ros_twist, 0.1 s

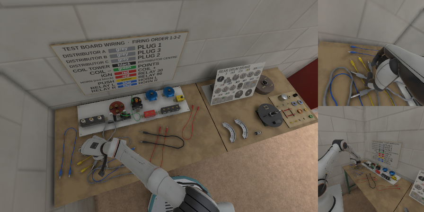R 485 646 57, -14 18 -97, 43 90 10, 13, tips 24 43 154, 25 92 157, 9 61 106, -14 57 94, -30 55 85. Base. Camera 360 365 989, 43 -14 -89, -9 -99 11

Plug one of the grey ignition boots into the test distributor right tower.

twist: {linear: {x: -0.017, y: -0.022, z: -0.086}, angular: {x: -0.01, y: -0.02, z: -0.04}}
gripper: {position: 0.013}
thumb: {thumb_x: 0.000, thumb_y: 0.000, thumb_z: 0.000}
index: {index_x: 0.000, index_y: 0.000, index_z: 0.000}
middle: {middle_x: 0.000, middle_y: 0.000, middle_z: 0.000}
ring: {ring_x: 0.000, ring_y: 0.000, ring_z: 0.000}
little: {little_x: 0.000, little_y: 0.000, little_z: 0.000}
cmd_vel: {linear: {x: 0.000, y: 0.000}, angular: {z: 0.00}}
